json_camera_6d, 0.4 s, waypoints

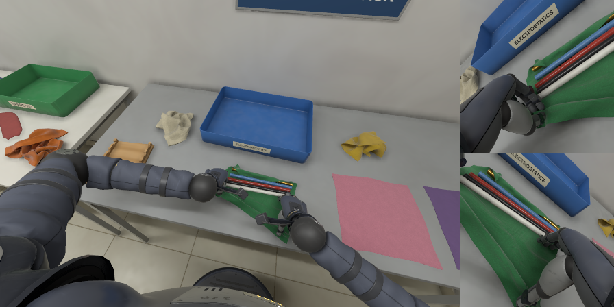R 170 210 632, -5 59 80, 21 -78 59, 96, tips 16 -12 123, 22 105 124, 4 107 125, -13 107 122, -28 104 102. L -33 135 690, 0 63 77, -22 75 -62, 4, tips 15 -38 123, 21 -55 124, 4 -59 124, -13 -55 121, -27 -56 109. Base. Head 10 52. Camera 641, 0 -62 -79
{"right": {"position": [0.170, 0.210, 0.632], "rotation": [-0.976, -0.200, 0.091, 0.214, -0.779, 0.589], "gripper": 0.096, "thumb": [0.016, -0.012, 0.123], "index": [0.022, 0.105, 0.124], "middle": [0.004, 0.107, 0.125], "ring": [-0.013, 0.107, 0.122], "little": [-0.028, 0.104, 0.102]}, "left": {"position": [-0.033, 0.135, 0.690], "rotation": [0.976, 0.170, -0.134, -0.216, 0.754, -0.620], "gripper": 0.004, "thumb": [0.015, -0.038, 0.123], "index": [0.021, -0.055, 0.124], "middle": [0.004, -0.059, 0.124], "ring": [-0.013, -0.055, 0.121], "little": [-0.027, -0.056, 0.109]}, "base": [0.000, 0.000, 0.000], "head": [0.175, 0.909]}

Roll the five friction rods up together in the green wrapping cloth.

{"right": {"position": [0.171, 0.213, 0.634], "rotation": [-0.975, -0.202, 0.092, 0.216, -0.769, 0.602], "gripper": 0.096, "thumb": [0.016, -0.012, 0.123], "index": [0.022, 0.105, 0.124], "middle": [0.004, 0.104, 0.126], "ring": [-0.013, 0.106, 0.122], "little": [-0.028, 0.104, 0.102]}, "left": {"position": [-0.034, 0.135, 0.687], "rotation": [0.976, 0.171, -0.133, -0.216, 0.750, -0.625], "gripper": 0.020, "thumb": [0.015, -0.028, 0.124], "index": [0.021, -0.065, 0.125], "middle": [0.004, -0.065, 0.125], "ring": [-0.013, -0.064, 0.121], "little": [-0.027, -0.063, 0.109]}, "base": [0.000, 0.000, 0.000], "head": [0.177, 0.909]}
